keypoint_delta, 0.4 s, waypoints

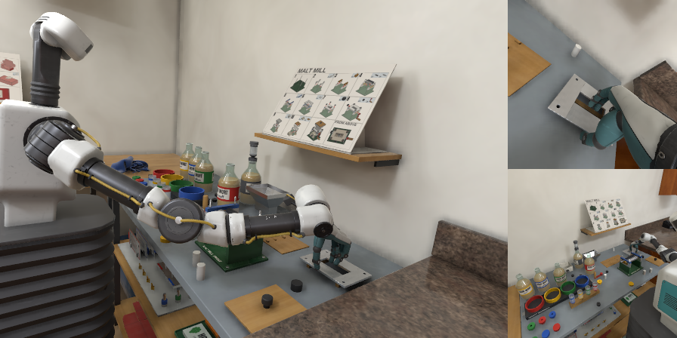R 238 430 807, 0 100 0, 82 0 57, 52, tips 15 13 124, 24 80 125, 6 80 125, -10 40 67, -21 39 59. Base. Camera 471, 2 22 98, 100 -8 0

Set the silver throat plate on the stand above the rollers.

R501517500508499505489500493t500506500i500493500m500494500r500500500l500500500 B500500500
